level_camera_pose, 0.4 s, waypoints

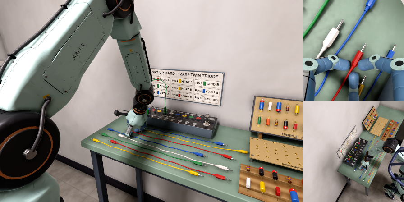R -106 421 738, -29 89 36, 41 -22 88, 17, tips 0 -16 132, 14 9 132, -14 9 132. Base. Camera 428, -1 34 94, 100 3 0
R474605435471589536541478588017t500500500i500500500m500500500 B500500500

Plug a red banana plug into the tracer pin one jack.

R473607434471589536541477588018i501501500
